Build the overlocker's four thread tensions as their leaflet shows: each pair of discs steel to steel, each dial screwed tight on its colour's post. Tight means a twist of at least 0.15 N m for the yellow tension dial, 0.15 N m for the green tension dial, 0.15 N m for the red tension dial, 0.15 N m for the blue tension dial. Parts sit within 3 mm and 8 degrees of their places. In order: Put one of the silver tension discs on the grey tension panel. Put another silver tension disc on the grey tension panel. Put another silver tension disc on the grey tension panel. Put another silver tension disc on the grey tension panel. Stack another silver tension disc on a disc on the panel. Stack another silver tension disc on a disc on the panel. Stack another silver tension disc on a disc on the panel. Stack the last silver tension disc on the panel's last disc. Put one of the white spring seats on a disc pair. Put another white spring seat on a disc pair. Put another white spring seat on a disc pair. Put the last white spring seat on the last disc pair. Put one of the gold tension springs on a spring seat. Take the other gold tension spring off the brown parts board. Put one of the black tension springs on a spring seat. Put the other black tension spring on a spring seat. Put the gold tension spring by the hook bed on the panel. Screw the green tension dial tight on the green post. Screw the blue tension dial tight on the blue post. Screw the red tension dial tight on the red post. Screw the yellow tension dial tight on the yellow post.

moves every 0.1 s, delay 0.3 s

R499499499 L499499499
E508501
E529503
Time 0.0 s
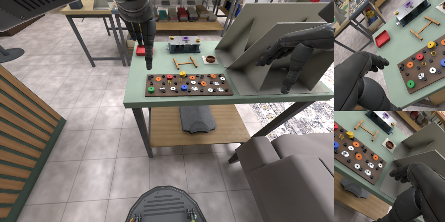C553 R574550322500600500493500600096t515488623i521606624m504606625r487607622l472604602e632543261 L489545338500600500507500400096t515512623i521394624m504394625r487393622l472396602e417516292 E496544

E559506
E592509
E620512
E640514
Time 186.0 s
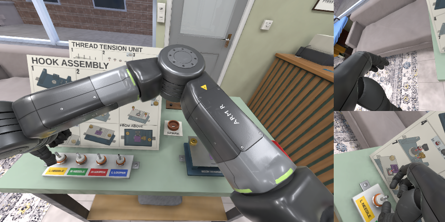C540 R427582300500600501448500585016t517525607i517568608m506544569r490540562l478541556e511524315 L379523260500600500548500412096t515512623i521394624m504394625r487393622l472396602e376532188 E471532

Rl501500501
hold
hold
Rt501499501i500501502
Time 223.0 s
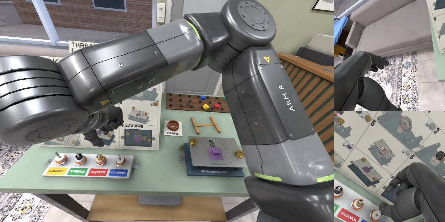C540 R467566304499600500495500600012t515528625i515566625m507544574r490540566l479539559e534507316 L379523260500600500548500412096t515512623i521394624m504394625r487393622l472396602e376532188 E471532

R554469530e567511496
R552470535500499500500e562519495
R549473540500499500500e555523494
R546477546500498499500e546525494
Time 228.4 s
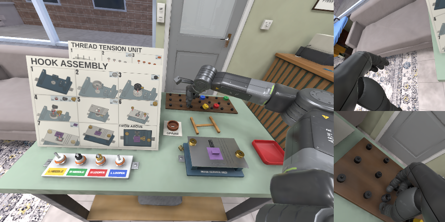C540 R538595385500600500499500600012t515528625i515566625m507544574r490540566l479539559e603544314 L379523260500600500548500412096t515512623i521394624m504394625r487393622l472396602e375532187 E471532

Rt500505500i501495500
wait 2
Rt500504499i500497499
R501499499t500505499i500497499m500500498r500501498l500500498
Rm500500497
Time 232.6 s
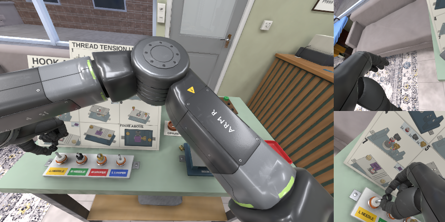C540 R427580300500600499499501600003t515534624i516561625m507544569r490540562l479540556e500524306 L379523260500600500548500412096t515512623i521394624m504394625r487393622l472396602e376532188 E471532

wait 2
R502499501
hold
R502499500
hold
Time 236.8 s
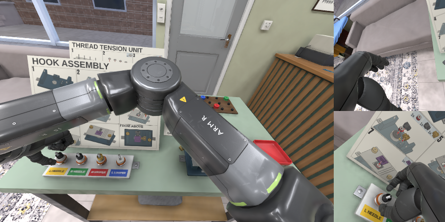C540 R427587300500600500499500600016t515525624i515569626m506543574r490540566l478539559e499531308 L379523260500600500548500412096t515512623i521394624m504394625r487393622l472396602e376532188 E471532

R544485509499501493500
R551489510499501492500e532482515
R553491511500500491500e535471509
R554492511500501491500e535462500
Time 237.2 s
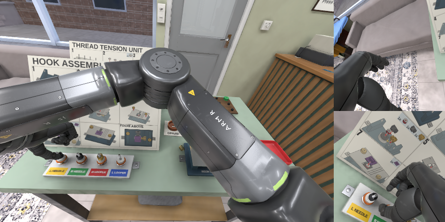C540 R437580302505600500499500600016t515525624i515569626m506543574r490540566l479539559e507525313 L379523260500600500548500412096t515512623i521394624m504394625r487393622l472396602e376532188 E471532

R553495510499501491500e535460494
R553496511499501491500e536468496
R554497511500501491500e536480501
R554499511500501491500e535483499
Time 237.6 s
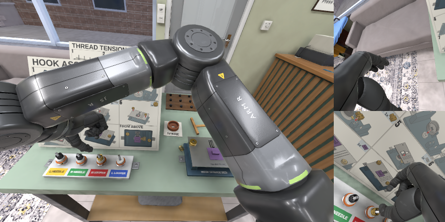C540 R456577306516599500500500600016t515525624i515569626m506543574r490540566l479539559e519515315 L379524260500600500548500412096t515512623i521394624m504394625r487393622l472396602e376532188 E471532

R554500511500501491500e535479493
R553502511500501491500e534481492
R552505510500501491500e533491498
R552509510500501491500e533501504
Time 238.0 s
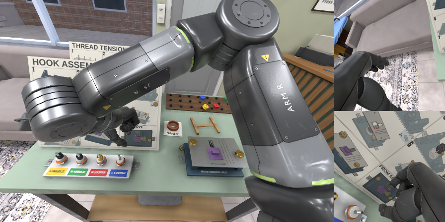C540 R482576311530596499501500600016t515525624i515569626m506543574r490540566l479539559e539502313 L379524260500600500548500412096t515512623i521394624m504394625r487393622l472396602e376532188 E471532

R551513511500501491500e531506506
R545518510500501491500e522509507
R534523507500501492500e508511508
R520523503500501492500
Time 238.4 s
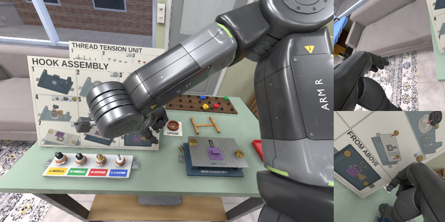C540 R502578315540592499503500600016t515525624i515569626m506543574r490540566l479539559e550500313 L379523260500600500548500412096t515512623i521394624m504394625r487393622l472396602e376532188 E471532

R509520501500501492500
R502513500
R501505500500500498500
hold
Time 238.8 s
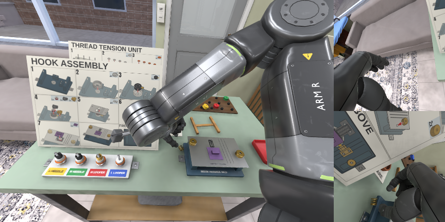C540 R517587318551586498504500600016t515525624i515569626m506543574r490540566l479539559e555504317 L379523260500600500548500412096t515512623i521394624m504394625r487393622l472396602e375532188 E471532

hold
hold
R504507498t500501500
R508514498
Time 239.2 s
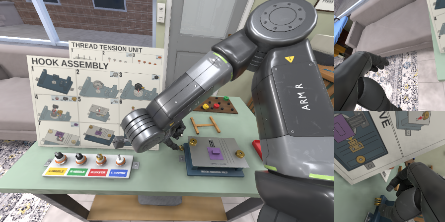C540 R518591319555583497504500600016t515525624i515569626m506543574r490540566l479539559e551506318 L379523260500600500548500412096t515512623i521394624m504394625r487393622l472396602e376532188 E471532

R510515498
R510511499
R508508499
R505505499
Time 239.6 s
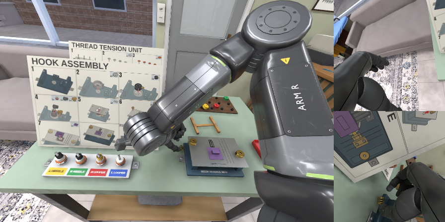C540 R519595318555583497504500600015t515526624i515569626m506543574r490540566l479539559e551508320 L379523260500600500548500412096t515512623i521394624m504394625r487393622l472396602e376532188 E471532

R503502500
Ri500499499
hold
hold
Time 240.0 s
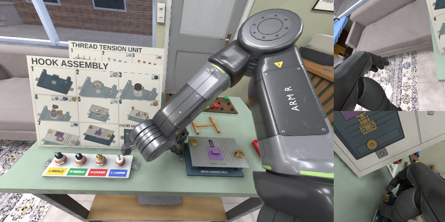C540 R521598318555584498504500600015t515526624i515569626m506543574r490540566l479539559e551510321 L379523260500600500548500412096t515512623i521394624m504394625r487393622l472396602e375532188 E471532

Rt501502500i500498500
Rt501505500i500497500
hold
Rt501505500i500496500
Rt501505500i500496500
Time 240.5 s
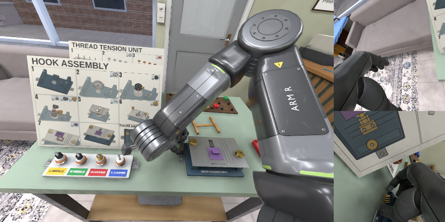C540 R522598318555584498504500600014t514527624i515567625m506544574r490540566l479539559e552510321 L379523260500600500548500412096t515512623i521394624m504394625r487393622l472396602e376532188 E471532

Rt501505500i500496500
Rt501505500i501495500
Rt501505500i501494500
Rt501505500i501494500
